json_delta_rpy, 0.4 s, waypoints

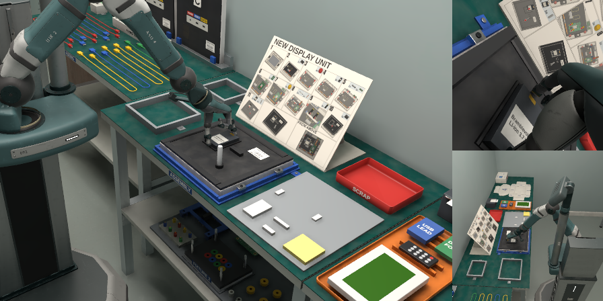R 275 530 51, 29 -1 -96, 1 100 -1, 59, tips 15 -3 124, 15 96 125, 6 46 63. Base. Camera 1380 -378 900, -65 54 -53, 62 78 4

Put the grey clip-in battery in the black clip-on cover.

{"arm": {"position": {"x": -0.6, "y": -0.7, "z": 1.6}, "rotation": {"roll": -0.2, "pitch": 0.0, "yaw": -0.1}, "grip": 0.75, "thumb": {"thumb_x": 0.5, "thumb_y": -10.1, "thumb_z": -2.2}, "index": {"index_x": 0.7, "index_y": 11.1, "index_z": -2.2}, "middle": {"middle_x": 0.0, "middle_y": -1.0, "middle_z": 5.0}}, "base": {"forward": -0.4, "left": 0.0, "turn_left": 0.1}}
